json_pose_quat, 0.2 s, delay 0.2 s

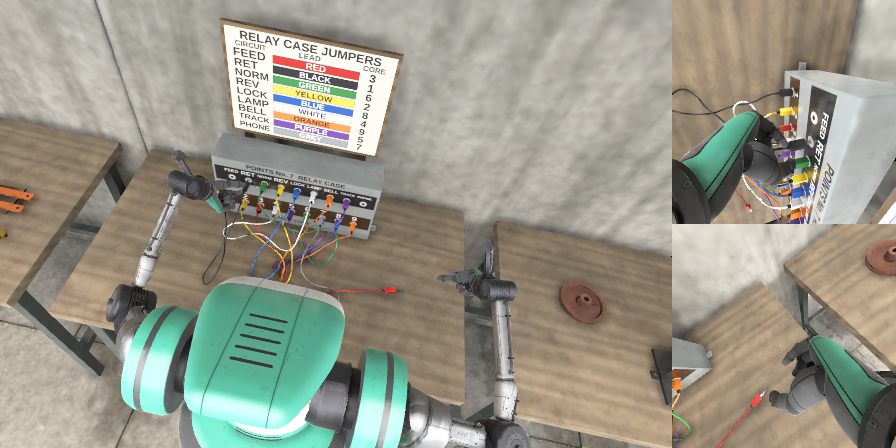R 469 -391 1018, 24 70 -67, 58 -66 -48, 28, tips 15 17 124, 15 76 126, 7 44 74, -10 40 66, -22 39 60. L 599 251 1054, 66 -70 -26, 4 -31 95, 10, tips 15 -30 124, 15 -65 125, 7 -43 66, -10 -41 59, -22 -40 54. Base. Camera -197 -78 2055, 60 2 -80, 18 -98 11
{"right": {"position": [0.469, -0.391, 1.018], "rotation": [0.335, -0.882, -0.243, -0.226], "gripper": 0.028, "thumb": [0.015, 0.017, 0.124], "index": [0.015, 0.076, 0.126], "middle": [0.007, 0.044, 0.074], "ring": [-0.010, 0.040, 0.066], "little": [-0.022, 0.039, 0.060]}, "left": {"position": [0.599, 0.251, 1.054], "rotation": [0.542, 0.762, 0.221, 0.276], "gripper": 0.010, "thumb": [0.015, -0.030, 0.124], "index": [0.015, -0.065, 0.125], "middle": [0.007, -0.043, 0.066], "ring": [-0.010, -0.041, 0.059], "little": [-0.022, -0.040, 0.054]}, "base": [0.000, 0.000, 0.000]}

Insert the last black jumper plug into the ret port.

{"right": {"gripper": 0.027, "middle": [0.007, 0.044, 0.075], "little": [-0.021, 0.039, 0.059]}, "left": {"position": [0.622, 0.250, 1.059], "thumb": [0.015, -0.029, 0.125], "index": [0.016, -0.064, 0.125], "middle": [0.007, -0.043, 0.072], "ring": [-0.010, -0.041, 0.064], "little": [-0.021, -0.040, 0.057]}, "base": [0.000, 0.000, 0.001]}
